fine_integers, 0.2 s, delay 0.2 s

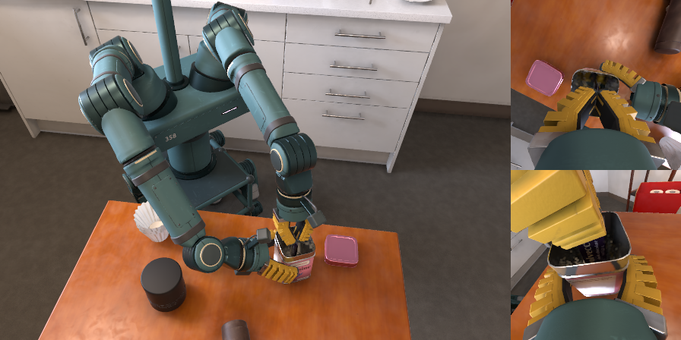R 709 -118 62, 33 84 -44, 93 -36 0, 67. L 714 -101 132, 24 -10 -97, -36 -93 1, 0. Camera 1040 -452 831, -55 41 -73, 60 80 0
70933,-11777,6228,-18604,-12711,-11592,6660,71431,-10140,13242,30092,-5651,3938,0

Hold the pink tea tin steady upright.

70951,-11752,6214,-18593,-12723,-11596,5485,71517,-10079,10772,30086,-5652,3969,0
